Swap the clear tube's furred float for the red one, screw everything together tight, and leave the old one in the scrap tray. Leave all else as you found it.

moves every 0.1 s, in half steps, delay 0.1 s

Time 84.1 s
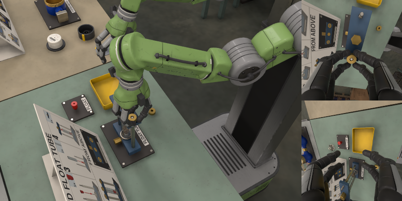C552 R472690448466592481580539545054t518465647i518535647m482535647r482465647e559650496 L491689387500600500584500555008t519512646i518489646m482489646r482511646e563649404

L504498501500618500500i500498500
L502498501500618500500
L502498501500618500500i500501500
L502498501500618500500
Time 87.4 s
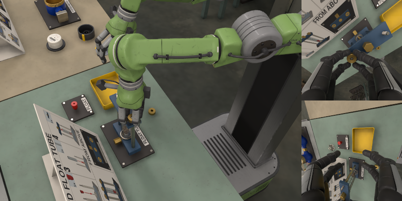C552 R472690448466592481580539545054t518465647i518535647m482535647r482465647e559650496 L491689387501600500519500598004t519510647i518490647m482491647r482510647e566629405

Lt500498499i500504499m500503499r500498499
Lt500496499i500506498m500504498r500497499
L502500501500494500500t500496499
L502500501500484500500
L503498502499452502500r500497499
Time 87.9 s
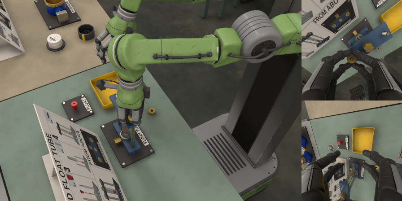C552 R472690448466592481580539545054t518465647i518535647m482535647r482465647e559650496 L491689387501600500518500598000t519507647i518493646m482494647r482507647e566629405

L504498501499414502500m500504498
L503498500500392500500r500497499
L503498500500386500500
L503498500500384500500
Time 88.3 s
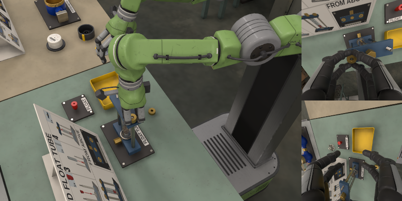C552 R472690448466592481580539545054t518465647i518535647m482535647r482465647e559650496 L491689387500600500467500594000t519507647i518493646m482494647r482507646e566631405

L504498501500384500500
L504498501500384500500
L503498502500384500500
L502498501500384500500
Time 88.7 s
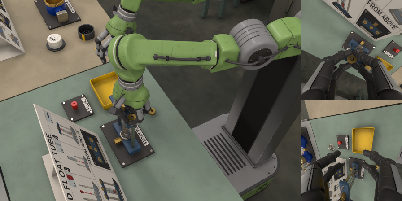C552 R472690448466592481580539545054t518465647i518535647m482535647r482465647e559650496 L491689387500600500413500550000t519507647i518494646m482494647r482507647e566635404

L503498502500384500500
L504498501498384499500
L503498500498384499500e496508499
Re500494500 L502498501500386500500
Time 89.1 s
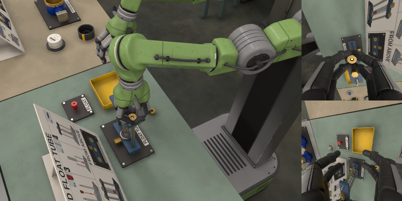C552 R472690448466592481580539545054t518465647i518535647m482535647r482465647e559650496 L491689387500600500408500461000t519507647i518494646m482494647r482507647e566639404

L503498500500384500500
L503498500500384500500
L503498500500384500500
L502498501500386500500
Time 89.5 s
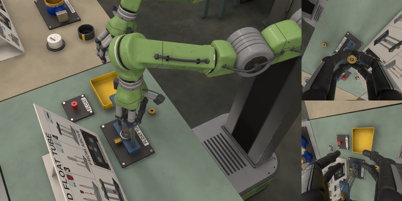C552 R472690448466592481580539545054t518465647i518535647m482535647r482465647e559649496 L491689387500600500456500410000t519507647i518494646m482494646r482507647e565641404

L503498500500386500500
L504498501500384500500
L503498500500384500500
L502500501500384500500
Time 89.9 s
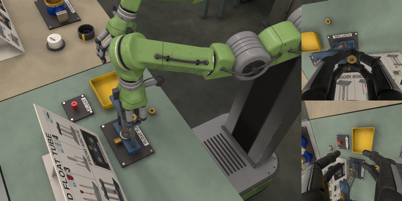C552 R471690448466592481580539545054t518465647i518535647m482535647r482465647e559649496 L491689387500600500544500410000t519507647i518493646m482494646r482507647e565644404

L503498500500384500500
L504498501500386500500
L504498501500386500500
L502498501500386500500
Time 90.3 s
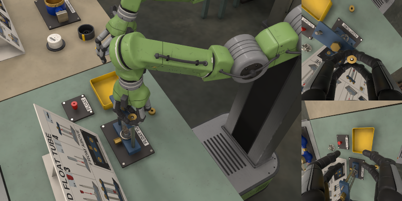C552 R472690448466592481580539545054t518465647i518535647m482535647r482465647e559649496 L491689387500600500596500471000t519507647i518493646m482494646r482507647e564647404

L502498501500388500500
L503488500500420500500
L504478501
R504492498 L504464498500500500500
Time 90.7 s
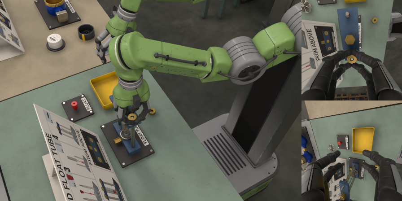C552 R472690448466592481580539545054t518465647i518535647m482535647r482465647e559649496 L491689387500600500591500542000t519507647i518493646m482494646r482507647e563648404

R505484496 L507460493500516500500e496472495
R508480486501502498500 L512470479500540500500e505470489
R509482472503502495500 L520488465500568500500e511478484
R513486458506500492500 L525504454500588500500
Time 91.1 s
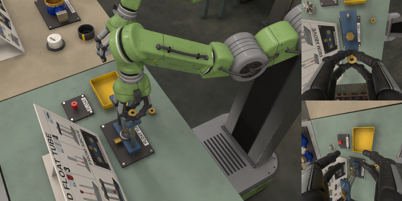C552 R472688447466592481580539545054t518465647i518535647m482535647r482465647e559648496 L491683386500600500592500538000t519507647i518493646m482494646r482507647e563644403

R514486444508500489500 L525510449500594500500
R518490432508500486500 L524520448500596500500
R521490424508500486500 L523530450500596500500
R523492421509500484500 L523550453500594500500
